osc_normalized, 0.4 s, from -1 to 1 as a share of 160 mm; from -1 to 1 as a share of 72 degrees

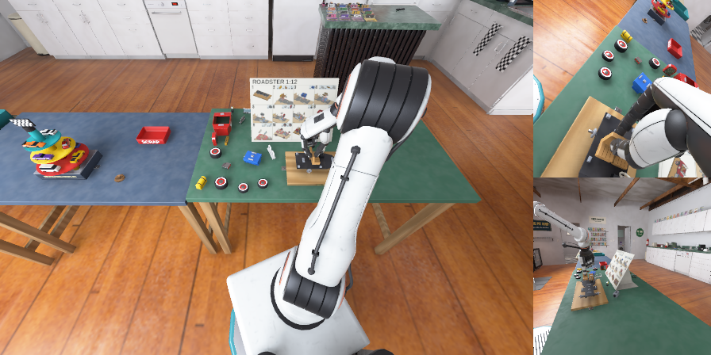R 488 -292 120, -5 -13 -99, 47 87 -14, 0, tips 22 54 176, 23 79 178, 9 64 89, -14 60 80, -31 59 72. Base. Camera 10 125 733, 56 -24 -79, -39 -92 0

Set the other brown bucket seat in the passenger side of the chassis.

[0.004, 0.011, -0.004, 0.000, 0.000, 0.000, 0.99, 0.000, 0.000, 0.000, 0.000, 0.000, 0.000, 0.000, 0.000, 0.000, 0.000, 0.000, 0.000, 0.000, 0.000, 0.000, 0.000, 0.000, 0.000]
